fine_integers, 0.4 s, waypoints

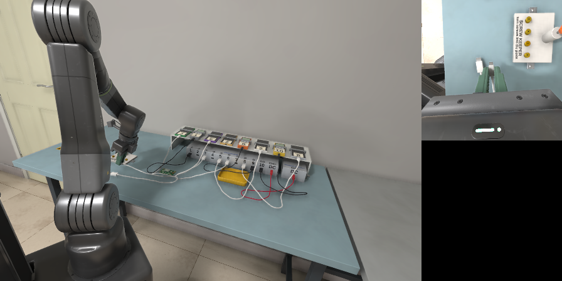R 213 325 55, -24 31 -92, 78 63 0, 10. Base. Camera 44 -508 505, 57 72 -40, 80 -60 5
21301,32459,5542,-11992,-24980,-2453,981,0,0,0

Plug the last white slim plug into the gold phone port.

23084,19687,14967,-16725,-22500,-3406,0,8,4,3
